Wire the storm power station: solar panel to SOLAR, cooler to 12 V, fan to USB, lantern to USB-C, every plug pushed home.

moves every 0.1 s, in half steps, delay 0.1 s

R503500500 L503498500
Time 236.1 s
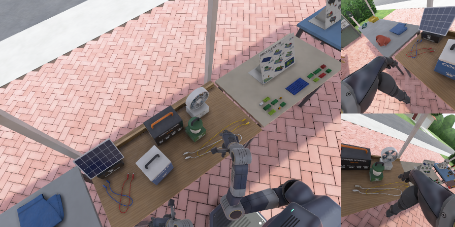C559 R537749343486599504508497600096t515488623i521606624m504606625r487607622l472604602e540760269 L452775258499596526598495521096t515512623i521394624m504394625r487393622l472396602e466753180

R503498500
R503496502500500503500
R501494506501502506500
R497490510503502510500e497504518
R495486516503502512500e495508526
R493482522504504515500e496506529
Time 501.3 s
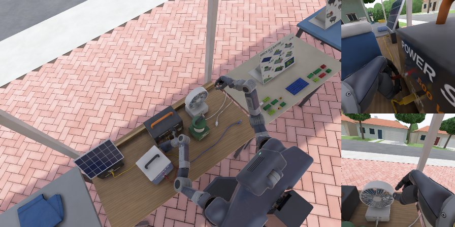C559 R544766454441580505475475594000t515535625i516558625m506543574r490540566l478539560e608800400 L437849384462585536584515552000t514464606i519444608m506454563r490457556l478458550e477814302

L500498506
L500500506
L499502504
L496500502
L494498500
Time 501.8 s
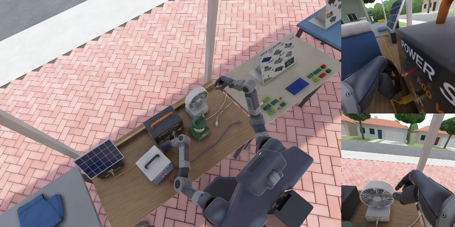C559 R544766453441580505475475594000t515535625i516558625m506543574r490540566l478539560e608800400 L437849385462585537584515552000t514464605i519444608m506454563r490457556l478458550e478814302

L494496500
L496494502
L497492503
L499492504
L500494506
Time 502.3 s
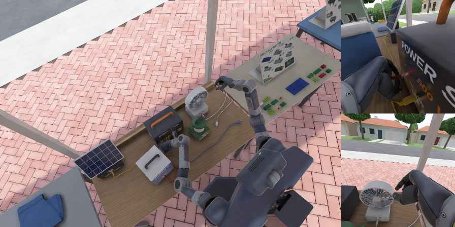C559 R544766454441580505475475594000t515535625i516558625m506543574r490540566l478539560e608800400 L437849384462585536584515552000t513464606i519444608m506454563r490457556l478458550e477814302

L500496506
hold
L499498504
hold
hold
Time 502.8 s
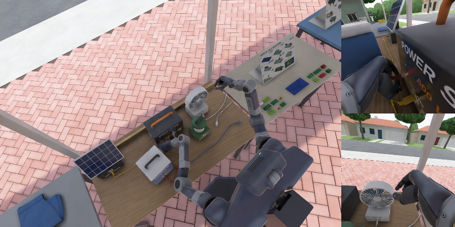C559 R544766453441580505475475594000t515535625i516558625m506543574r490540566l478539560e608800400 L437849384462585536584515552000t513464606i519444608m506454563r490457556l478458550e477814302

L501500499
L503500494e496498496
L504502490e495500493
L505502486t505486493i503513493e497504492
Lt504491496i502509496m500500499
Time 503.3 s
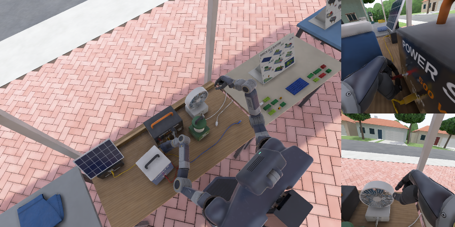C559 R544766454441580505475475594000t515535625i516558625m506543574r490540566l478539560e608800400 L437849384462585537584515552000t515464606i519444608m506454563r490457556l478458550e477814301

Lt503493497i501507497
hold
L500500497i501508495
hold
hold
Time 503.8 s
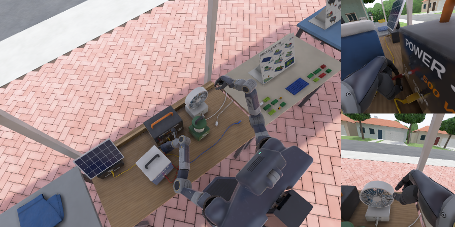C559 R544766454441580505475475594000t515535625i516558625m506543574r490540566l478539560e608800400 L438850383462585537584515552001t516465606i518444609m506454562r490457556l478458550e477815300

L499498499501504501500
L497498500504508501500
L494498503503508500500
L493498505501504501500
L495498506
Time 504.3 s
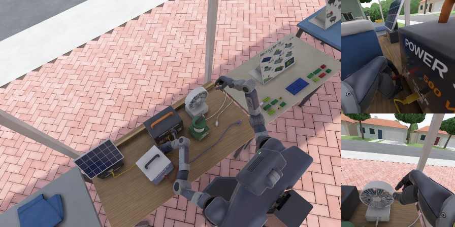C559 R544766454441580505475475594000t515535625i516558625m506543574r490540566l478539560e608800400 L437850383463584540586515549001t516465606i518444609m506454562r490457556l478458550e476816298

L496498507
Lt503492496m500500501
Lt503490495i502510494
Lt503489495i502511493
Lt504487494i503513492
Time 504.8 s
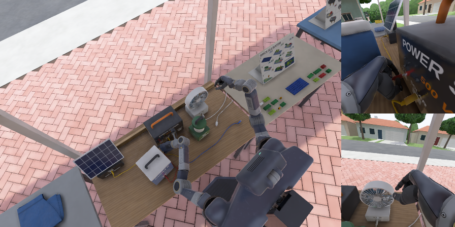C559 R544766453441580505475475594000t515535625i516558625m506543574r490540566l478539560e608800400 L436850384463584540586515548001t516465606i518444609m506455563r490457556l478458550e476815299

Lt504486493i503514491
Lt504485492i503515491
L497498503t504482490i504517489
L496496507t505477485i505522483
L495496509499500501500t505476485
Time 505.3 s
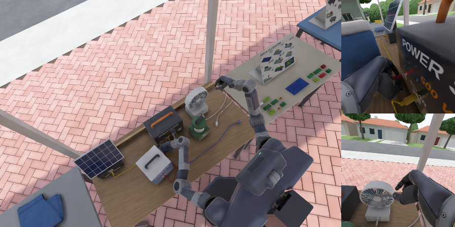C559 R544766453441580505475475594000t515535625i516558625m506543574r490540566l478539560e608800400 L436850385463584540586515548000t515464606i519444608m506454563r490457556l478458550e476815299

L496494510492502512500
L499494510486502522500
L499494510487502520500t507477485
L499494510495500512500
L499494510504500498500
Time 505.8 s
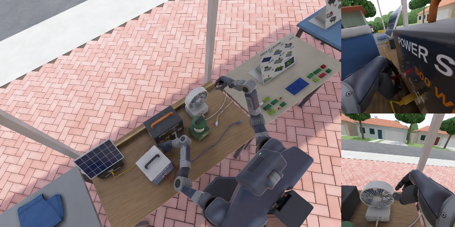C559 R544766453441580505475475594000t515535625i516558625m506543574r490540566l478539560e608800400 L435850385453582532583529547000t513463606i519444608m506454563r490457556l478458550e477814303

L496494510509502487500
L496496510513502482500
L496496510513502482500
L496498510512502484500
L496496510512502484500
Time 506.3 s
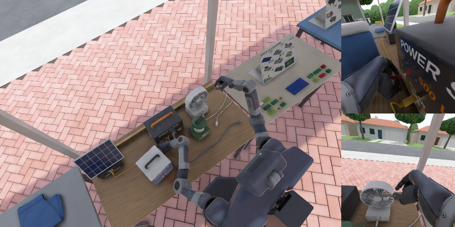C559 R544766453441580505475475594000t515535625i516558625m506543574r490540566l478539560e608800400 L436850385463584540586515549000t512463606i519444608m506454563r490457556l478458550e477815300

L498498509515502481500
L496498510513500482500
hold
L499494510500502503500e493488510
L501494511491502516500
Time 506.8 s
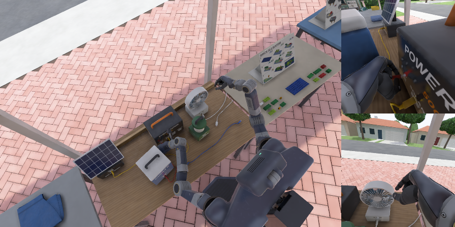C559 R544766453441580505475475594000t515535625i516558625m506543574r490540566l478539560e608800400 L435850385473584546587500550000t512463605i519444608m506454563r490457556l478458550e476816298

L501492511484502523500
L502492510490502518500
hold
hold
L508490515491502513500
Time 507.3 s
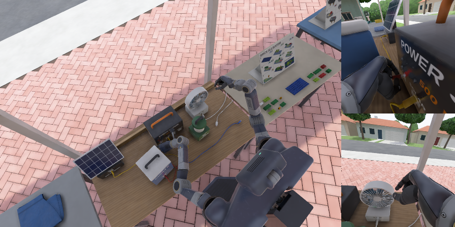C559 R544766453441580505475475594000t515535625i516558625m506543574r490540566l478539560e608800400 L435850385463584540586514549000t512463605i519444608m506454563r490457556l478458550e476815300

L514488521483502525500
L514486523486502525500
L512486522491504519500
L508488521
L505490521503504500500t509478485i506524482
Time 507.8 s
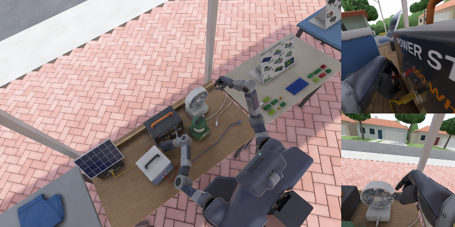C559 R543765453441580506475475594000t515535625i516558625m506543574r490540566l478539560e608800400 L436849385450581530582533547000t512462605i518443609m506454563r490457556l478458550e478813305

L505490521509504490500
L504492520515504481500
L502494518519504474500
L502496518521504471500
L502496518523504472500
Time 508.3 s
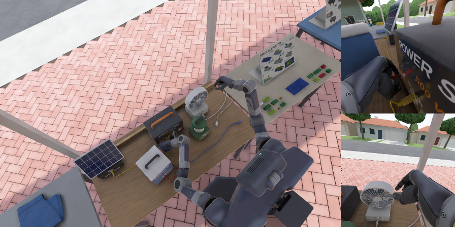C559 R544765453441580506475475594000t515535625i516558625m506543574r490540566l478539560e608800400 L436849385463585539586514550000t512462605i518443609m506454563r490457556l478458550e477814302

L502498515519504476500e489500488
L502498515513504485500
L501498517507504493500
L501498517500504503500
L502498515494502513500
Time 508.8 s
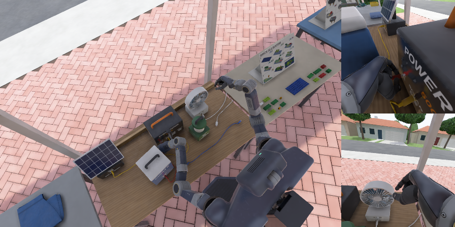C559 R544765453441580506475475594000t515535625i516558625m506543574r490540566l478539560e608800400 L436850386476584548587496550000t512462605i518443608m506454563r490457556l478458550e475815298

L502498515487502520500
L504496517483504525500
L504492517490504518500
hold
hold
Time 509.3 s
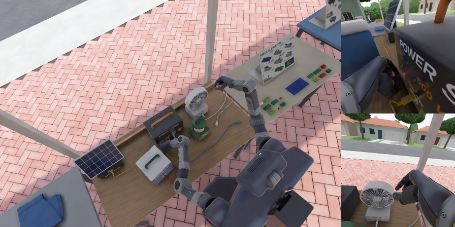C559 R544766453441580505475475594000t515535625i516558625m506543574r490540566l478539560e608800400 L436850386463584539586514549000t513462605i518443608m506454563r490457555l478458550e477814301

hold
L504490514492502515500
L505488512484504526500
L504486514484504526500
L505486515488502519500
L504486517
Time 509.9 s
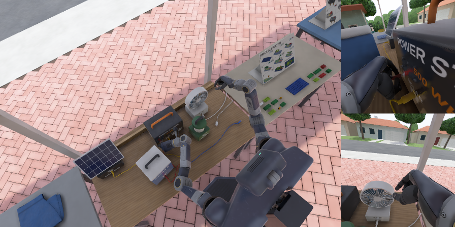C559 R544766453441580505475475594000t515535625i516558625m506543574r490540566l478539560e608800400 L436849385453582532583530547000t513463605i518443609m506454563r490457555l478458550e478813304

L504488517503504500500
L502490515511504488500
L502494515516504479500
L501496514520504475500e487500485
L502496513523504472500e485500484
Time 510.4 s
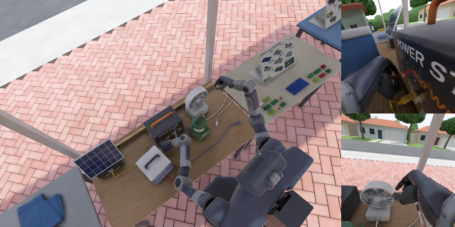C559 R544765453441580506475475594000t515535625i516558625m506543574r490540566l478539560e608800400 L436849386457583534584524548000t513463605i518443609m506454563r490457556l478458550e478814303

L502498513520502472500
L501500514517502475500
L502500513513504482500
L502500513
L499500513500502503500
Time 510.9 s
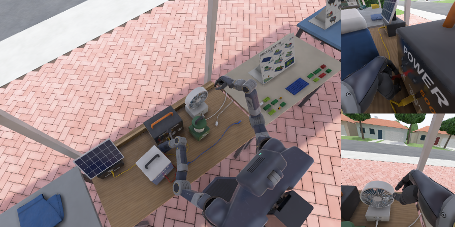C559 R544766453441580506475475594000t515535625i516558625m506543574r490540566l478539560e608800400 L437850386476585548587497550000t513463605i518443609m506454563r490457556l478458550e476815298

L501498511494502513500
L501498511487502520500
L502496513483502525500
L502492513490504518500
hold
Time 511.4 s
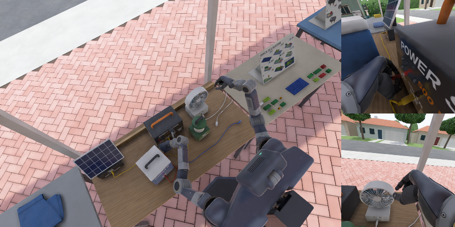C559 R544766453441580505475475594000t515535625i516558625m506543574r490540566l478539560e608800400 L436850386465585541586511550000t514463605i518443608m506454563r490457556l478458550e477814301

L499492513500502503500
hold
hold
hold
L502492513494504513500
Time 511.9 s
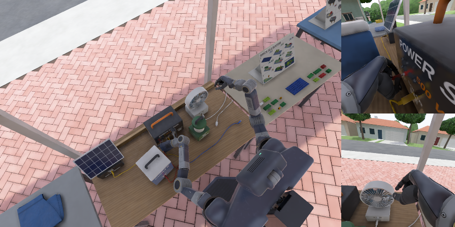C559 R544766453441580505475475594000t515535625i516558625m506543574r490540566l478539560e608800400 L436850386463584539586515549000t514463605i518443608m506454563r490457556l478458550e477814301

L505490512486504525500
L506488514484502526500
L505488515488502519500
hold
L505488515503504500500
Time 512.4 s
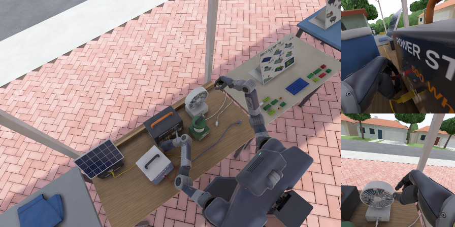C559 R544766453441580505475475594000t515535625i516558625m506543574r490540566l478539560e608800400 L436849385450581530582533547000t514463605i518443609m506454563r490457556l478458550e479813305

L502490515511504488500
L501492514517504481500
L499494513520504475500e485500484
L498496511521504471500
L496496510520502472500
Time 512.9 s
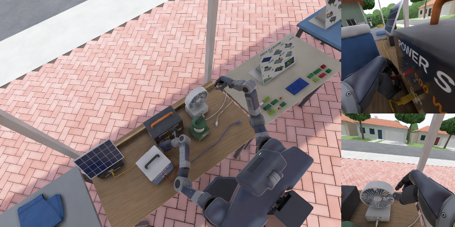C559 R544766453441580505475475594000t515535625i516558625m506543574r490540566l478539560e608800400 L436849386461584538585518549000t514463605i518443609m506454563r490457556l478458550e477814302

L496496510519502476500
L498498509513502485500
L498498509507502493500
L498500509499502501500
L498500509492502512500
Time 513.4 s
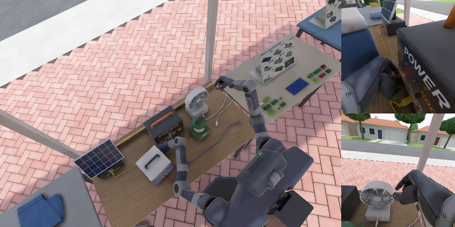C559 R544766453441580505475475594000t515535625i516558625m506543574r490540566l478539560e608800400 L437849386476584548587496550000t513463605i518443609m506454563r490456556l478458550e476816298

L499498510487502520500
L501496511484502526500
L501496511491502519500
L501494511
hold
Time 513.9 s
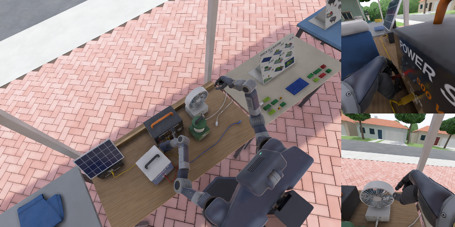C559 R544766453441580505475475594000t515535625i516558625m506543574r490540566l478539560e608800400 L436849386463584540586514549000t514463605i518443609m506454563r490456556l478458550e477814301

hold
hold
L501492511491502513500
L501490511483502525500
L501488511486502525500
L502488513491502519500
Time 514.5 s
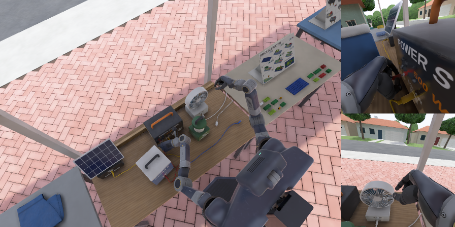C559 R544766453441580505475475594000t515535625i516558625m506543574r490540566l478539560e608800400 L436849386456583534584525548000t514463605i518443609m506454563r490457556l478458550e478814303

L501488514
L501488514503504500500
L501490514511504488500e489492498
L499492513516502479500
L499496513520502475500
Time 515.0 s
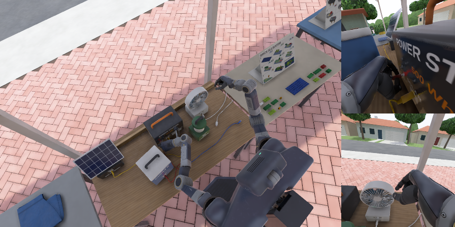C559 R544766453441580505475475594000t515535625i516558625m506543574r490540566l478539560e608800400 L436849386453582532583529547000t513463606i518443609m506454563r490456556l478458550e478813304

L499498513523504472500
L499498513520504472500
L499500513517502475500
L499502513512502484500
L498502511507502493500
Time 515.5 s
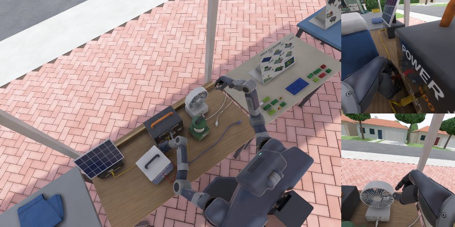C559 R544765453441580506475475594000t515535625i516558625m506543574r490540566l478539560e608800400 L436849386474585546587500550000t513463605i518443609m506454563r490456556l478458550e476815299

L498500511500502503500
L498500511494502513500
L501500511487502520500
L501496511484502523500
L499494513490504518500
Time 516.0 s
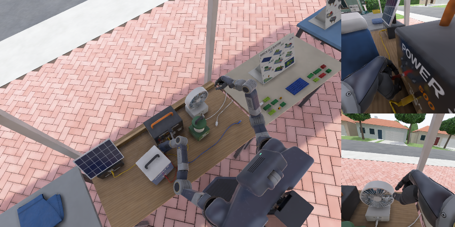C559 R544766453441580506475475594000t515535625i516558625m506543574r490540566l478539560e608800400 L436850386469585544586506550000t514463605i518443608m506454563r490456556l478458550e477815300

hold
hold
L499494507500500500500
L500496503
L500498500499500499500
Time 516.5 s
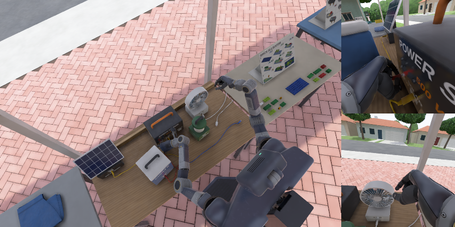C559 R544766453441580505475475594000t515535625i516558625m506543574r490540566l478539560e608800400 L436849386463584539586515549000t514463605i518443608m506454563r490457556l478458550e477814301

L500498500497498497500
L500496500496496496500
L501496501493496496500
L501496501491496495500
L501496501491496495500
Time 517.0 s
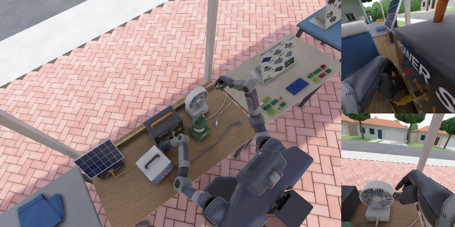C559 R544766454441580505475475594000t515535625i516558625m506543574r490540566l478539560e608800400 L436849386464587535585514551000t515463605i518443608m506454563r490457556l478458550e478813303

L501496501493496496500
L501494501494496495500
hold
L499496501499498499500
L499496501499498499500
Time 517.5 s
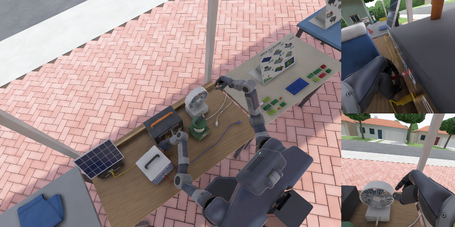C559 R544766454441580505475475594000t515535625i516558625m506543574r490540566l478539560e608800400 L437849385467590528583514554000t515463606i518443608m506454563r490457556l478458550e478810307

hold
L500496500499500499500
hold
hold
hold
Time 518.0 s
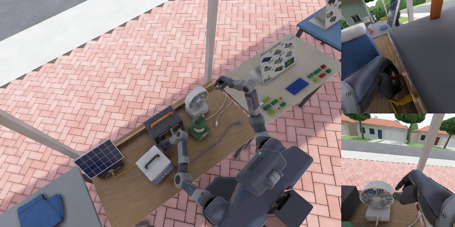C559 R544766454441580505475475594000t515535625i516558625m506543574r490540566l478539560e608800400 L437849385468591526583514554000t515463606i518443608m506454563r490457556l478458550e479810308

L500496500500500500500
hold
hold
L499496501
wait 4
L496494507
L496492510499500501500
L498490511497500506500
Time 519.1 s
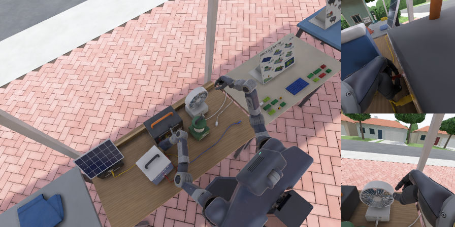C559 R544766453441580505475475594000t515535625i516558625m506543574r490540566l478539560e608800400 L437849385468591525583514555000t514463606i518443608m506454563r490457556l478458550e479809309

L498490511498502509500
L498492511499502507500
L498492511499502504500
L496492510501502501500
L496492510507502495500e492490503
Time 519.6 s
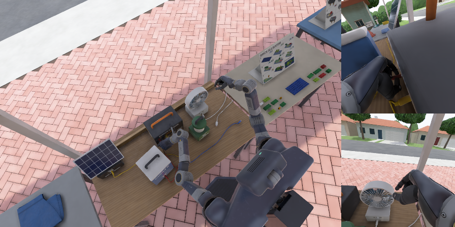C559 R544766453441580505475475594000t515535625i516558625m506543574r490540566l478539560e608800400 L436849386464591522582519554000t513463606i518443609m506454563r490457556l478458550e480808311

L496494510511502488500
L493494510513502482500
L493496510516502479500
L493496510515502481500
hold
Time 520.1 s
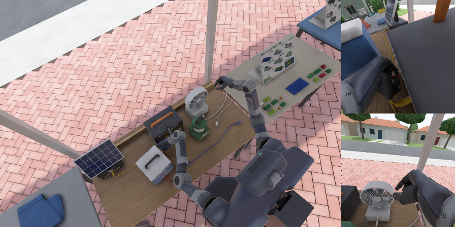C559 R544766453441580505475475594000t515535625i516558625m506543574r490540566l478539560e608800400 L436849386477592532583502555000t512463606i518443609m506454563r490456556l478458550e477809308

L496496510500502503500
L498496511491500516500
L499494513486500525500
L498494511490502518500
hold
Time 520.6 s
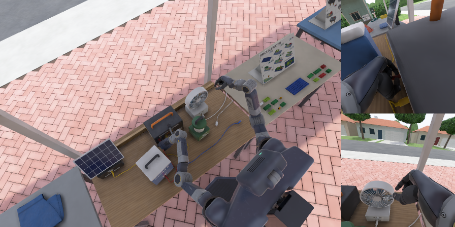C559 R544766453441580505475475594000t515535625i516558625m506543574r490540566l478539560e608800400 L436849386469591526582513555000t513463605i518443609m506454563r490457556l478458550e478808310

hold
L501492511497502506500
L502490513496502510500
L502488513498502509500
L502488513497502506500
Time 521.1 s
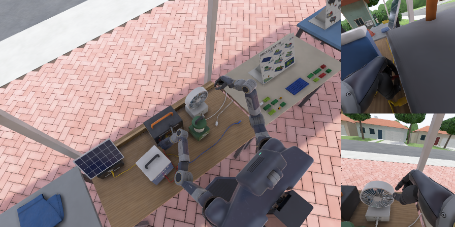C559 R544766453441580505475475594000t515535625i516558625m506543574r490540566l478539560e608800400 L436849386464591523582518555000t513463606i518443609m506454563r490457556l478458550e479807311

L502488513
L501488514501504501500
L501488514506504497500
L499490513508504494500
L499492513511502488500
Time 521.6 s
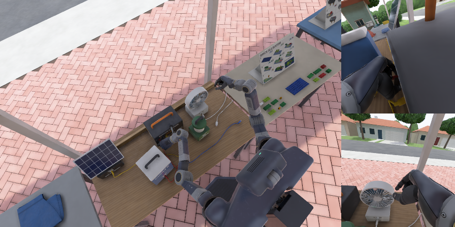C559 R544766453441580505475475594000t515535625i516558625m506543574r490540566l478539560e608800400 L436848386465591523582518555000t513463606i518443609m506454563r490457555l478458550e480807312

L498492511515502484500
L498494511516504479500
L498496509517504478500
L498496509512502484500
L499498507507502493500
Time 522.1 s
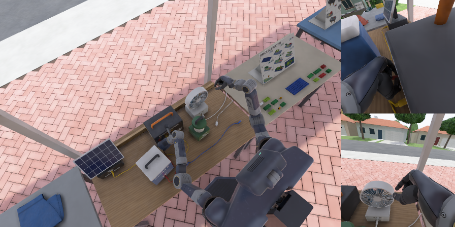C559 R544766453441580505475475594000t515535625i516558625m506543574r490540566l478539560e608800400 L436849387481592534583497555000t513463606i518443609m506454563r490457555l478458550e477809307

L499498507500502503500
L500498508494502513500
L500498508487502520500
L500496508486502525500e510484528
L500492508490502518500
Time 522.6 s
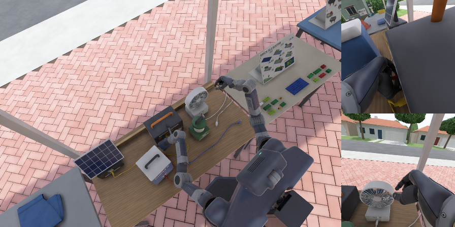C559 R544766453441580505475475594000t515535625i516558625m506543574r490540566l478539560e608800400 L436849387473592529583508555000t514463605i518443609m506454563r490457556l478458550e478809309

L500492508
hold
hold
hold
L501490511
L502488513
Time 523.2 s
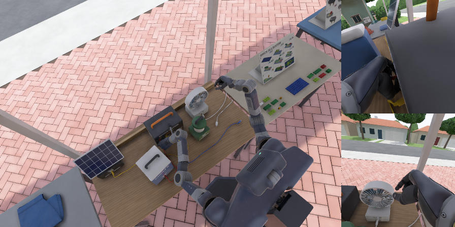C559 R544766453441580505475475594000t515535625i516558625m506543574r490540566l478539560e608800400 L436849387468591525583514555000t514463606i518443609m506454563r490457556l478458550e479807310

hold
L501490514
L499492513
hold
L498494511
